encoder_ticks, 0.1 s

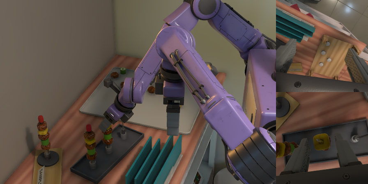R joints 139 -4 24 102 -63 -44 -61, 576 -130 143, 49 -25 -84, -46 -89 0, 49. L joints 152 49 70 116 94 124 -159, 342 165 402, 0 0 -100, 0 100 0, 94. Torso joints 819. Base. Camera 313 1070 1089, 11 -82 -56, -99 -11 -3
3633,1998,2325,3211,1336,1553,1351,49,3775,2609,2843,3368,3116,3455,234,94,819,0,0,2048

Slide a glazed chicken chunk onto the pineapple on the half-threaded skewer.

3704,1970,2364,3290,1382,1518,1438,49,3776,2612,2843,3371,3116,3455,235,94,819,0,0,2048
